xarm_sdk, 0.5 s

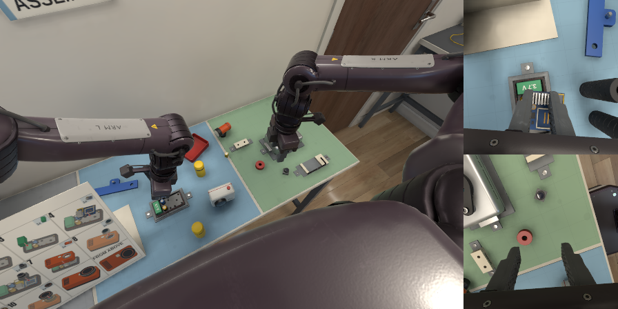R 389 -327 157, -1 -1 -100, -97 26 1, 50. L 450 76 100, 8 41 -91, 98 -19 0, 19. Base. Camera 120 -33 716, 49 -23 -84, -43 -90 0
right.set_servo_cartesian([389.4, -326.6, 157.2, 179.7, -0.4, -105.2])
right.set_gripper_position(385)
left.set_servo_cartesian([449.6, 75.6, 100.2, -180.0, -24.5, 79.2])
left.set_gripper_position(145)
base.move(0.0, 0.0, 0.0)

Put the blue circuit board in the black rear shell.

right.set_servo_cartesian([389.2, -326.1, 157.4, 179.7, -0.4, -105.1])
left.set_servo_cartesian([426.2, 53.5, 58.8, -180.3, -24.6, 92.7])
left.set_gripper_position(70)
base.move(-0.1, -0.2, 0.0)
